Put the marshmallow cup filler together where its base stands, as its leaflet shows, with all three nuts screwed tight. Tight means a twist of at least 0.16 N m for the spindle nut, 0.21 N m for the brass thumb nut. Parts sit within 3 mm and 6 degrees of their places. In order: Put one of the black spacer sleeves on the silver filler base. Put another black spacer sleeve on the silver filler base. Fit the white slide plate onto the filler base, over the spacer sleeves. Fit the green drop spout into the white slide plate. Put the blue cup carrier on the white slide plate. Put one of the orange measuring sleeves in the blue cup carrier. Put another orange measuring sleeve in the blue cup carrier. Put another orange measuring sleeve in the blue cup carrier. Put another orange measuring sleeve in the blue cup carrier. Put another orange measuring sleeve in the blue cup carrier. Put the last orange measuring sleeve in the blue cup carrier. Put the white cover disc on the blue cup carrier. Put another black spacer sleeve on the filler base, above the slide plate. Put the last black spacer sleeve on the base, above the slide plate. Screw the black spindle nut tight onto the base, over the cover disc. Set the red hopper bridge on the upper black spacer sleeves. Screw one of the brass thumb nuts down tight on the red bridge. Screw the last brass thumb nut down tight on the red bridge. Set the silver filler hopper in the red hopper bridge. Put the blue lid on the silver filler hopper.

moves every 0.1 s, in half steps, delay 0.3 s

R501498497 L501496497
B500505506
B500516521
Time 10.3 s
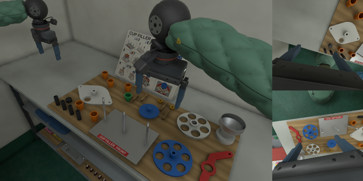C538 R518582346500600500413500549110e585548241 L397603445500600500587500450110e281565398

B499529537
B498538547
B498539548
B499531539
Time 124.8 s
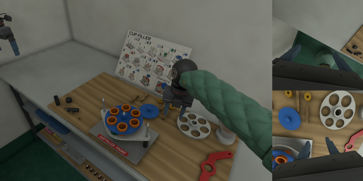C538 R546633378499600500597501474052e574563254 L343603451500600500594500466110e237565383

R579546525502486499500e498510538
R561542519502492499500
R536530509
R512516504
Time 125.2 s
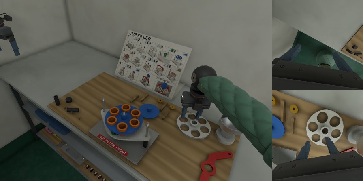C538 R567643385499600499600501491052e574567258 L344603451500600500594500466110e237565383

R503506501
hold
R497496499
hold
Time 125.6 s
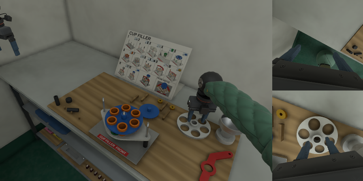C538 R574649387499600500600501494052e574569262 L344603451500600500594500466110e237565383

hold
hold
R497494499
hold
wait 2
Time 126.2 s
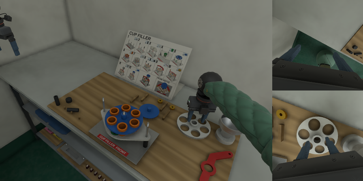C538 R574650387499600500600501494052e574569262 L343603451500600500594500466110e237565383

R497510497
R494522496501500497500
R497524497
R497516497
R497508499
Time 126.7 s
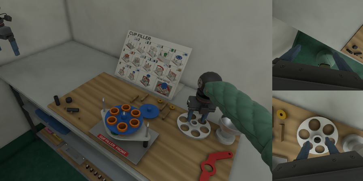C538 R574650387499600500600501494052e574569262 L343603451500600500594500466110e237565383

hold
hold
R499494498500500500481
R499496498
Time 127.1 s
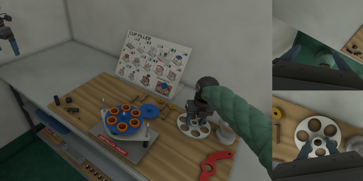C538 R574655386500600500600500494052e574571262 L343603451500600500594500466110e237565383

hold
hold
hold
hold
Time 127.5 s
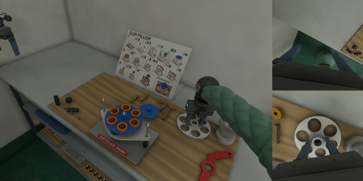C538 R574655387500600500600500494050e574571262 L343603451500600500594500466110e237565383

R497496499500500500494
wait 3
R497482497
R494464496
R478438494e496480506
R455418490e494470502
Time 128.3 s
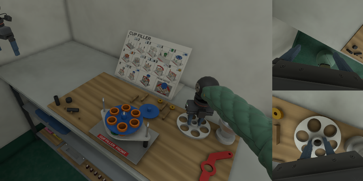C538 R574655387500600500600500494037e574571262 L343603451500600500594500466110e237565383

R433408488
R414410485
R402414481
R395422479e492466507
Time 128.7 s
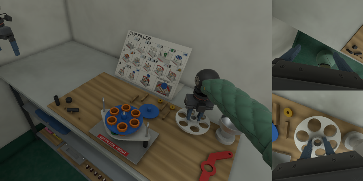C538 R570646386500600500600500494037e574567260 L344603451500600500594500466110e237565383

R393432480
R389436480
R383442477
R382450478e487464531
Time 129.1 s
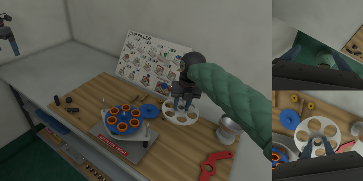C538 R549625382501600501600500494037e573561257 L343603451500600500594500466110e237565383

R377458478e483458539
R379468477e484462541
R385488477e484470545
R399508480e485480549
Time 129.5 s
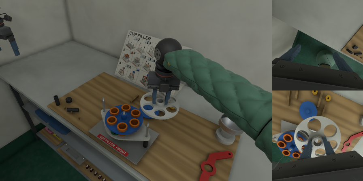C538 R527615378501600500600499494037e571555260 L343603451500600500594500466110e237566383

R423530485e490492545
R448546488e494502539
R474544493
R490532496
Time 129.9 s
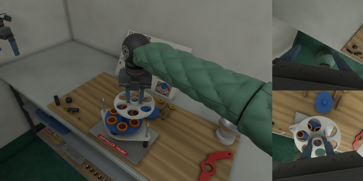C538 R499611373501600500600499494037e568548267 L343604451500600500594500466110e237566383

R499516496
hold
hold
hold
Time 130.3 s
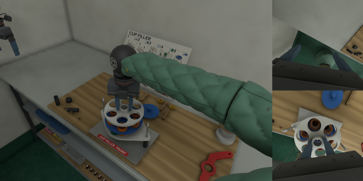C538 R492620372500600500600500494037e567549271 L343604451500600500594500466110e237565383

hold
hold
R501498497
R503498497
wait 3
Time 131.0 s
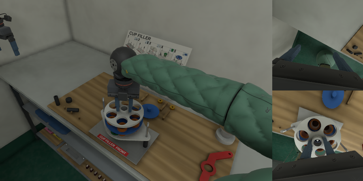C538 R492621372500600500600500494037e568549271 L343604451500600500594500466110e237565383

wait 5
R499500496
R499502496
R499504496
R499506498
R499508498
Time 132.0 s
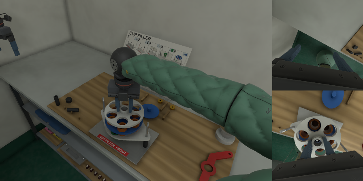C538 R492621372500600500600500494037e568549271 L343603451500600500594500466110e237565383

R501510497
R501508497
R501508497
R499508498
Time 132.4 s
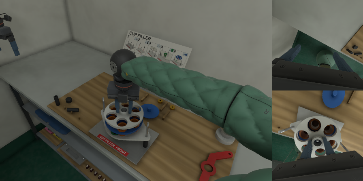C538 R492623372500600500600500494037e568550272 L343603451500600500594500466110e237565383

R499508498
R501508497
R501508497
R501508497
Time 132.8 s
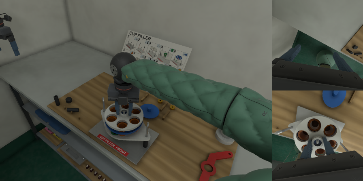C538 R492625372500600500600500494037e568551272 L343603451500600500594500466110e237565383

hold
hold
hold
hold
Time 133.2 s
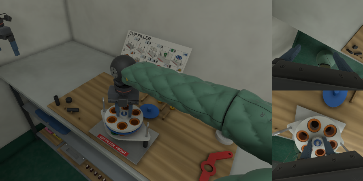C538 R492628372500600500600500494036e568552273 L343603451500600500594500466110e237565383

R499500498500500500511
hold
R501498497
hold
R501490497
R499478496e494488507
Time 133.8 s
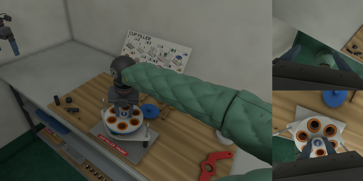C538 R492628372500600500600500494047e568552273 L343603451500600500594500466110e237565383

R495458498500498500500e492480507
R490436502500494500500e489474511
R477428507497488499497e483468528
R458440514494482500500e475464551
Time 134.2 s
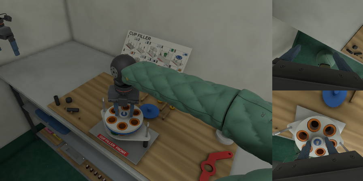C538 R492626372500600500600500494047e568551272 L343604451500600500594500466110e237566383

R441460524491470499500e466464576
R425476532488456498500e456468599
R411496535484446498497e443472622
R403512538483440496500e433480634
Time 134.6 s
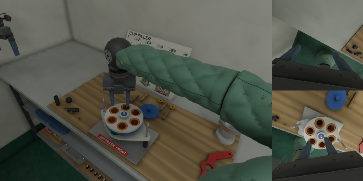C538 R487613374500600498600500502044e565544276 L343603450500600500594500466110e237565383

R403526538484436491500e424490640
R405536538486434491500e419500638
R406544540485432489496e412508636
R414548538489436487500e408514625
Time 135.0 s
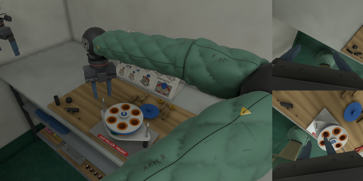C538 R468612382506599488591500540041e553537300 L343604451500600500594500466110e237566384

R414554538490436487500e403518618
R415558540491434484500e397522614
R419562541493436483496e397526603
R423566539496442484500e399530592
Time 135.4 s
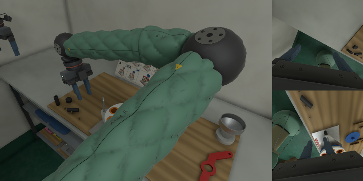C538 R448621391522596483561500579037e535537327 L343604451500600500594500466110e237566384

R428570535499454487500
R438570529502470493500
R458560519501486497500
R480542510502496499500
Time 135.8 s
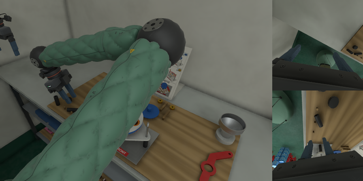C538 R429636400540591492517501598033e512541349 L343604451500600500594500466110e237565383

R494524500
R499508498
R499498498
hold
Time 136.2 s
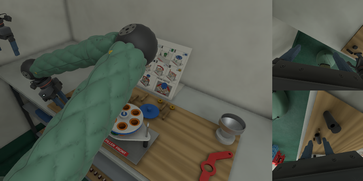C538 R419649405544590498503501600033e501548359 L343604451500600500594500466110e237565384

hold
hold
hold
hold
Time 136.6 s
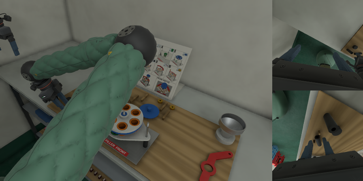C538 R419650405544590498503500600033e501549359 L343603451500600500594500466110e237565384

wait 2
R507506497
R513514495
R516520496
R516522496
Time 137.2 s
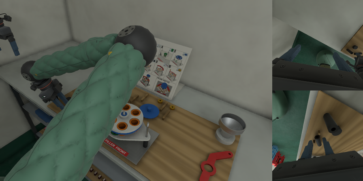C538 R419650406544590498503500600033e501549359 L343604451500600500594500466110e237565384

R512520497
R507512497
R506504498
hold
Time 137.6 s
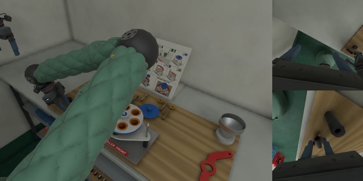C538 R422655405544590498503500600033e503551359 L343604451500600500594500466110e237565384

hold
R499498496501500502480
hold
R501496497
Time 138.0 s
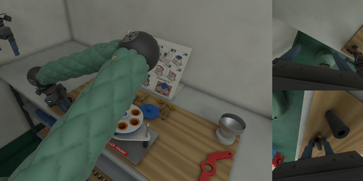C538 R423657405544590498503500600033e503552359 L343604451500600500594500466110e237565384

hold
hold
R501498497500500500494
hold
hold
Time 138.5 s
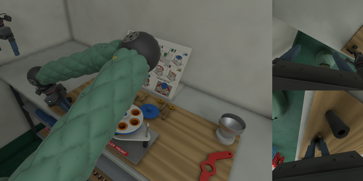C538 R423657405543590498503500600018e504552359 L343604451500600500594500466110e237565384

hold
R501484497
R501468497e493486498
R503440497
R508416493501500504500
R520404486502504510500
R537402479501506519500
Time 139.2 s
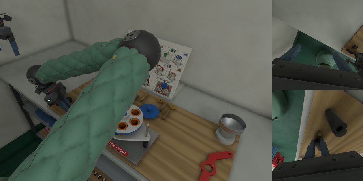C538 R423655405543590498503500600018e504550358 L343604451500600500594500466110e237565384

R550404469502508532500e604488420
R560416461502510542500e619500403
R567428458503512546500e622508389
R567440458505512545500e616526387
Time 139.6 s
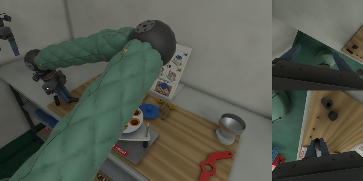C538 R427634403536593499506499600018e514542348 L343604451500600500594500466110e237565384

R569448457505512545500e612546382
R574452458507512545500
R577458456507512545500
R577462455509510544500
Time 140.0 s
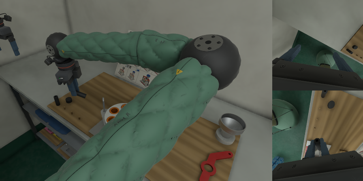C538 R440619394505600500514499599018e541542323 L343603450500600500594500466110e237565383

R580466453509510544500e578574359
R581470455511512543500
R583470454511512545500
R587474453514510546500
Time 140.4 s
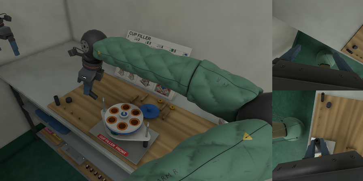C538 R457609385471596508523499597018e563556293 L343604451500600500594500466110e237565383

R591478453514512546500
R595482452516512545500e512566356
R599484450518512545500e501556356
R598490448516510539500e491544374
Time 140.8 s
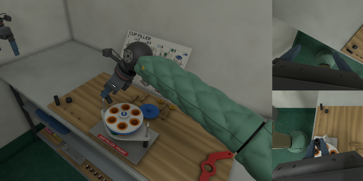C538 R473604377446582518530499595018e575573259 L343603451500600500594500466110e237565383

R600500448513508532500
R589510454509506522500
R571522463504502511500
R544524476501500504500
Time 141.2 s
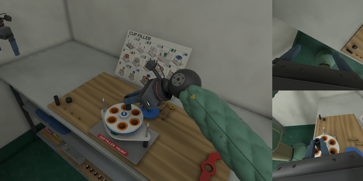C538 R497601364423554534540500592018e575586226 L343603450500600500594500466110e237566383

R521522487
R505514496
hold
R497496497
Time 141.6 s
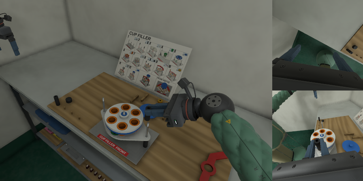C538 R513605356418543538542500591018e572590210 L343603450500600500594500466110e237566384

hold
hold
hold
hold
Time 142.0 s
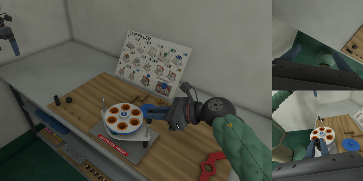C538 R514607356418544538542500591018e572590209 L344603451500600500594500466110e237566384

R494496502
hold
hold
hold
hold
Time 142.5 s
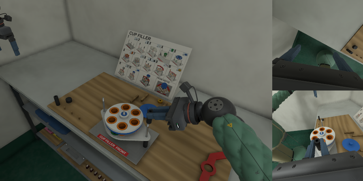C538 R514607356418544538542500591018e572590209 L343603451500600500594500466110e237566384

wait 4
R497500497
R497504497
R499506496
R499508498
R497514499
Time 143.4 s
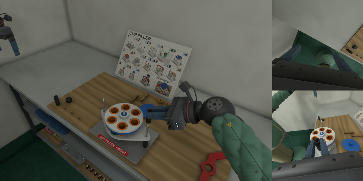C538 R514607356418544538542500591018e572590209 L343603451500600500594500466110e237566384

R497524499497500499500
R497544499
R497560499500500500500
R499564498
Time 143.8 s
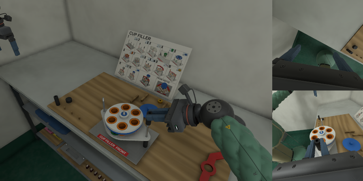C538 R514610356418544538542500591018e572591209 L343603451500600500594500466110e237566384

R499558498
R497540497
R497520499
R499506498
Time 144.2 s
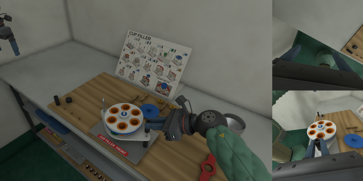C538 R514622356418544538542501591018e572592209 L343603451500600500594500466110e237566384

hold
hold
R497498499
hold
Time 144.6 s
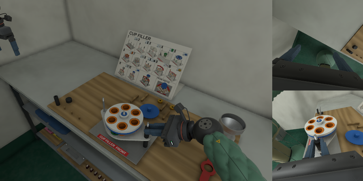C538 R514628356418544538542501591018e572592210 L343603451500600500594500466110e237566384

hold
hold
hold
R499498498500500500511
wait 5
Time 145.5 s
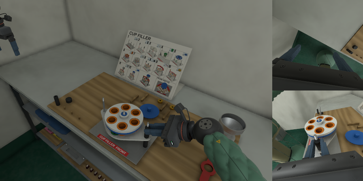C538 R514628356418544538542501591027e572592210 L343603451500600500594500466110e237566384

R502494495
R513488490
R534476482
R554464474
R552454475501500497500
